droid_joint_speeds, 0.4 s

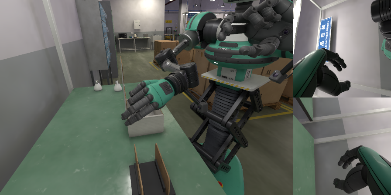R joints 68 0 -74 73 -16 -66 34, 657 101 213, 72 -38 -58, 67 61 43, 32, tips 15 23 125, 23 70 125, 6 70 125, -10 40 66, -21 39 60. L joints -4 53 19 134 81 -16 -70, 507 244 401, 99 -3 -14, -5 83 -56, 32, tips 15 -23 125, 23 -70 125, 7 -70 125, -10 -41 66, -21 -39 60. Torso joints 267. Base. Camera 783 386 422, -47 -77 -44, -85 53 -2

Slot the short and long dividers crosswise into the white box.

[-0.20, -0.08, 0.24, 0.02, 0.06, -0.22, 0.35, 0.67, 0.000, 0.000, 0.000, 0.000, 0.000, 0.000, 0.000, 0.000, 0.000, 0.000, 0.000, 0.000, 0.000, 0.000, 0.000, -0.01, -0.26, 0.06, -0.11, 0.95, -0.37, -0.69, 0.67, 0.000, 0.000, 0.000, 0.000, 0.000, 0.000, 0.000, 0.000, 0.000, 0.000, 0.000, 0.000, 0.000, 0.000, 0.000, 0.000, 0.000, 0.000, 0.000]
